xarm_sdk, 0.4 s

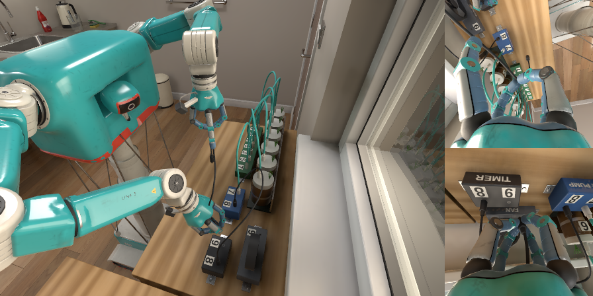R 505 -243 101, 49 12 -86, 54 74 41, 5, tips 0 -7 121, 14 0 123, 0 11 121, -5 0 120. L 439 -74 310, 2 -2 -100, -91 -42 -2, 0, tips 0 6 111, 75 0 122, 0 -6 111, -76 0 122. Base. Camera 628 -539 672, -24 72 -66, 96 29 -4
right.set_servo_cartesian([504.5, -242.8, 101.2, 154.9, 17.4, 136.1])
right.set_gripper_position(31)
right.move_thumb(0.0, -7.4, 121.5)
right.move_index(14.3, 0.0, 123.2)
right.move_middle(0.0, 10.5, 121.5)
right.move_ring(-5.3, 0.0, 119.8)
left.set_servo_cartesian([438.6, -74.3, 310.1, -179.1, -1.4, -65.1])
left.set_gripper_position(0)
left.move_thumb(0.0, 5.8, 110.9)
left.move_index(75.0, 0.0, 121.7)
left.move_middle(0.0, -6.3, 110.8)
left.move_ring(-75.8, 0.0, 121.8)
base.move(0.0, 0.0, 0.0)

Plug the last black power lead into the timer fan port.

right.set_servo_cartesian([478.1, -195.2, 120.7, 154.2, 19.9, 135.6])
right.set_gripper_position(0)
right.move_thumb(0.0, 11.9, 108.2)
right.move_index(-16.6, 0.0, 101.2)
right.move_middle(0.0, -16.9, 101.6)
right.move_ring(18.5, 0.0, 100.9)
left.set_servo_cartesian([428.8, -63.9, 352.4, -179.5, -1.4, -66.7])
left.move_thumb(0.0, -1.2, 105.2)
left.move_index(75.7, 0.0, 121.6)
left.move_middle(0.0, 5.2, 102.3)
left.move_ring(-75.5, 0.0, 121.9)
base.move(0.1, 0.0, 0.0)
